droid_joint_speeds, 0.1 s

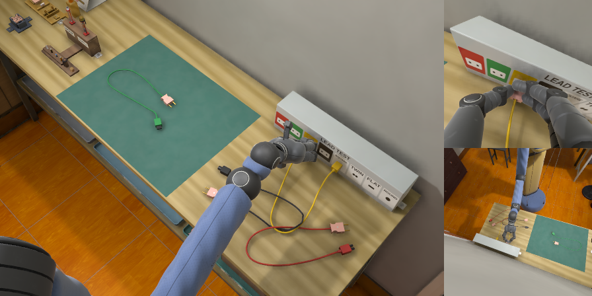R joints 5 9 32 95 7 -54 76, 730 -760 65, 57 -52 -64, -49 -84 24, 4, tips 0 -19 177, 15 -2 169, -15 17 176. Torso joints 894. Base. Camera -94 -513 1261, 56 0 -83, 0 -100 0

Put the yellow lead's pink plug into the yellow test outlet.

[0.05, 0.06, -0.01, -0.10, -0.02, 0.02, 0.04, 1.00, 0.000, 0.000, 0.000, 0.000, 0.000, 0.000, 0.000, 0.000, 0.000, -0.005, 0.000, 0.000, 0.00]
